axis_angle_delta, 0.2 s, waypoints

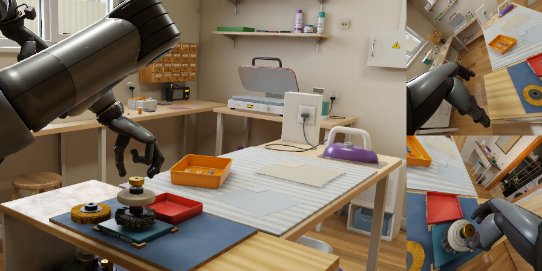R 581 -227 999, -1 0 -100, 45 -89 0, 47, tips 17 15 124, 26 79 125, 6 79 125, -13 40 67. L 616 74 1193, 0 0 -100, -100 0 0, 96, tips 17 13 122, 29 -106 123, 6 -107 125, -18 -107 121. Camera -351 -669 1291, 94 29 -19, 30 -95 4

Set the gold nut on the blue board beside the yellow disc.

right position: 0.0 0.0 -1.1; rotation: -0.47 0.35 0.81 0.1; gripper: 4.5; thumb: 0.0 0.2 0.0; index: 0.0 -0.1 0.0; middle: 0.0 -0.2 0.0; ring: 0.0 0.0 0.0
left position: 0.0 0.0 0.0
